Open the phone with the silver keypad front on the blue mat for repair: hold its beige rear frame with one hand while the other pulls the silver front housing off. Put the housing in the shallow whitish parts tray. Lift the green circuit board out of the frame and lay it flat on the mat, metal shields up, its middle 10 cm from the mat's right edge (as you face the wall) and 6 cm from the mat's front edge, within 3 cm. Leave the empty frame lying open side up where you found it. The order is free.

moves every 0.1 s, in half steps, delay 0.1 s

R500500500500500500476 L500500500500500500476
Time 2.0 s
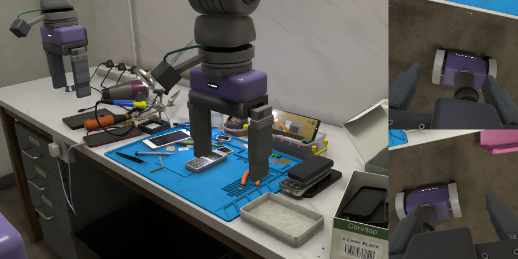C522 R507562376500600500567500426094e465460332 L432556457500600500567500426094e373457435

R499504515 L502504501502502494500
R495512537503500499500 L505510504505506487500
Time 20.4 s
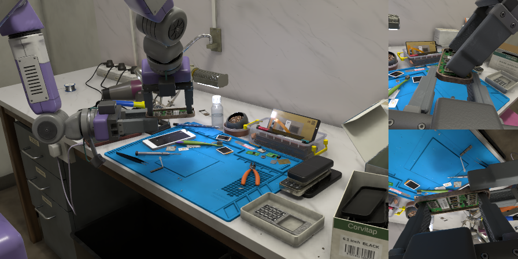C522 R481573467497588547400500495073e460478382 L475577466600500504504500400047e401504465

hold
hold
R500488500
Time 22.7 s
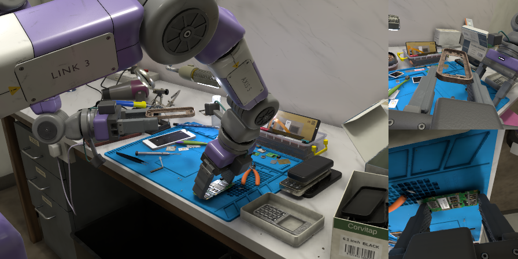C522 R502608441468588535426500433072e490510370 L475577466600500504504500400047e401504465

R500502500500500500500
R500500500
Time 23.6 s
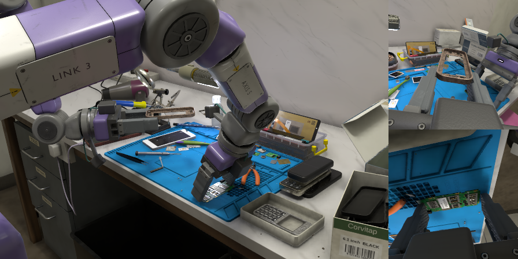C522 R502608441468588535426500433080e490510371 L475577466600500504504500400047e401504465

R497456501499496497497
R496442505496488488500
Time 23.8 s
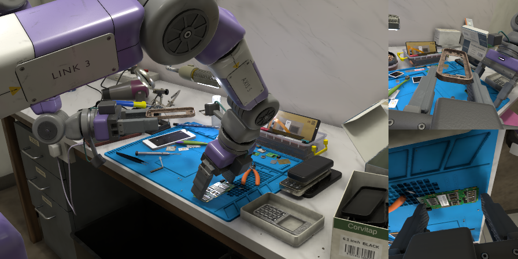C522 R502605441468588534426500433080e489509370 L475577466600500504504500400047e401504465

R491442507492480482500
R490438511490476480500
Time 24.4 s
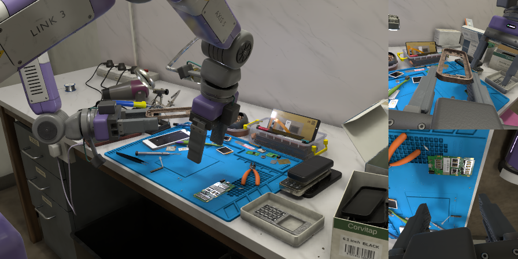C522 R499586443482596520446507416071e479492375 L475577466600500504504500400047e401504465

R491436512489472477497
R489436513492474476500
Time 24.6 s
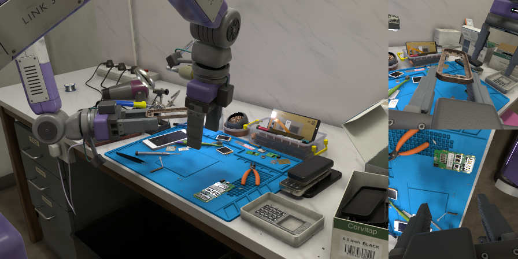C522 R498579445488598514456508411068e475488377 L475577466600500504504500400047e401504465

R488438517492474476497
R479452524489472477500
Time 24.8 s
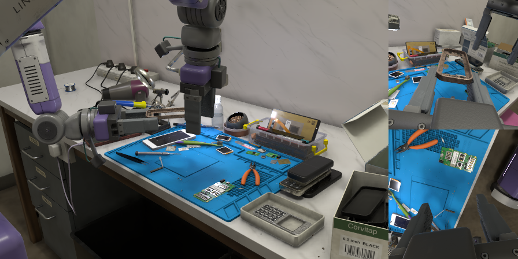C522 R497572446496599511465509407065e471483378 L475577466600500504504500400047e401504465

R468468535489472477500
R455488548489474477500
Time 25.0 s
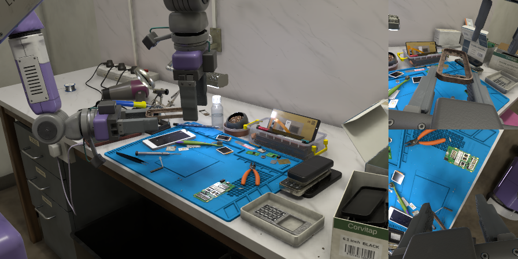C522 R495567449504600507476507403065e466481381 L475577466600500504504500400047e401504465

R448498556491474478500
R447506558491476478500e455520548
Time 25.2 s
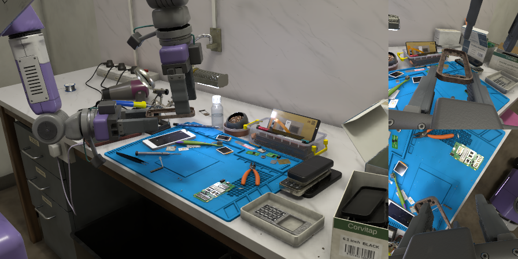C522 R490566454511599504486505401065e461480385 L475577466600500504504500400047e401504465

R454506551492478480500e457522542
R464508540495482485500
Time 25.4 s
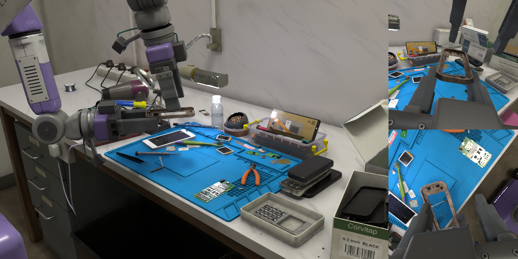C522 R484567460519598502495503400065e456482390 L475577466600500504504500400047e401504465

R473510528495486490500
R486516516498492493500
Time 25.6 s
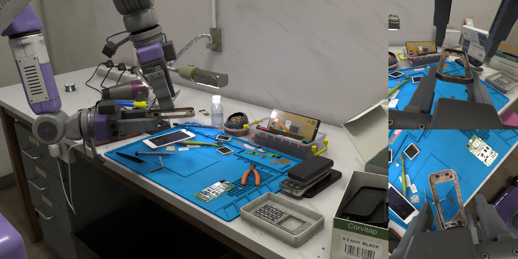C522 R481568464524597501501501400065e451485394 L475577466600500504504500400047e401504465

R493524508
R499526504
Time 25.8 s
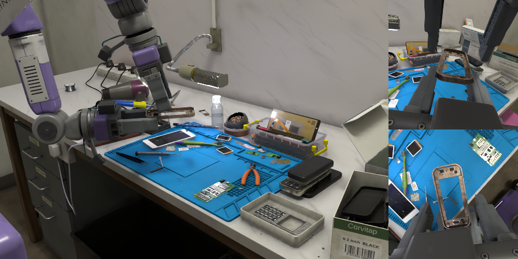C522 R479570466526597501504500400065e449486396 L475577466600500504504500400047e401504465

R499524502500500500500
R500514500
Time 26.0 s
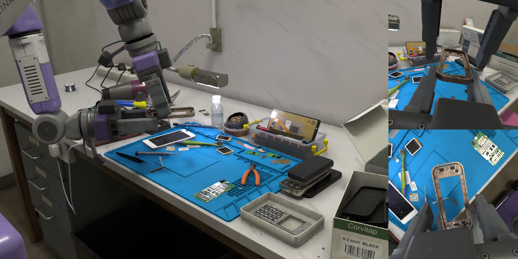C522 R479572466526597501504500400065e449487397 L475577466600500504504500400047e401504465

hold
hold
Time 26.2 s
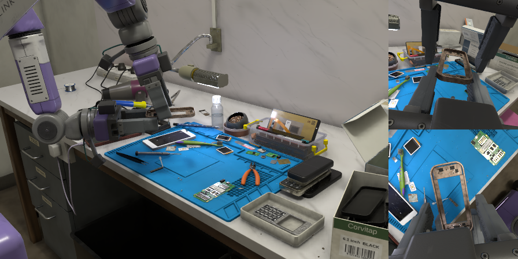C522 R479574466526597501504500400065e449488398 L475577466600500504504500400047e401504465

R500500500500500500497
hold
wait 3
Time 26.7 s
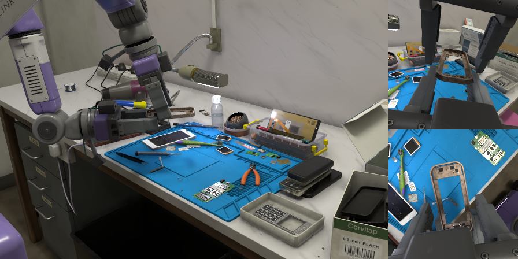C522 R479574466526597501504500400065e449488398 L475577466600500504504500400047e401504465

R500500500500500500497
hold
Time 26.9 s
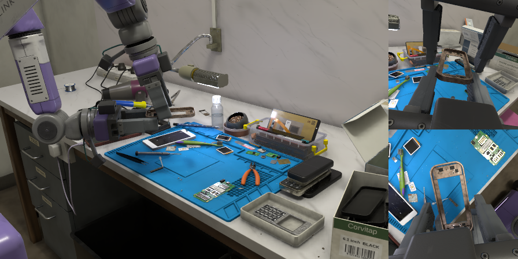C522 R479574466526597501504500400062e449488398 L475577466600500504504500400047e401504465

R500500500500500500497
hold
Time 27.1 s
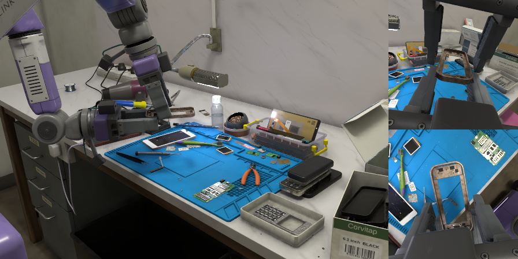C522 R479574466526597501504500400059e449488398 L475577466600500504504500400047e401504465

R500500500500500500497
hold
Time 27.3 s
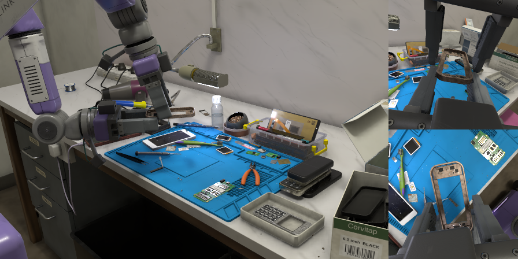C522 R479574466526597501504500400056e449488398 L475577466600500504504500400047e401504465

R500500500500500500497
hold
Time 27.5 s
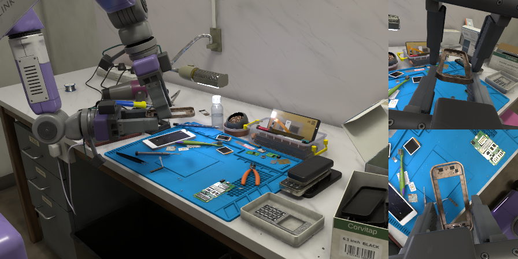C522 R479574466526597501504500400053e449488398 L475577466600500504504500400047e401504465

R500500500500500500497
hold
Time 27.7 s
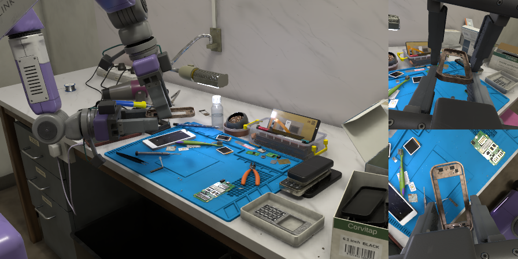C522 R479574466526597501504500400050e449488398 L475577466600500504504500400047e401504465

R500500500500500500497
hold
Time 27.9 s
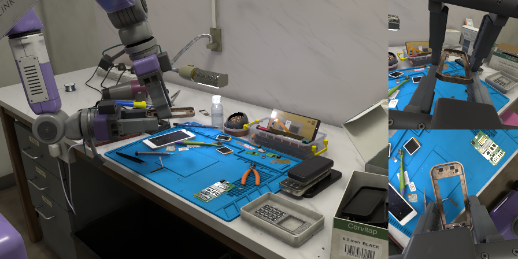C522 R479574466526597501504500400048e449488398 L475577466600500504504500400047e401504465

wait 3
L500500500500500500513
hold
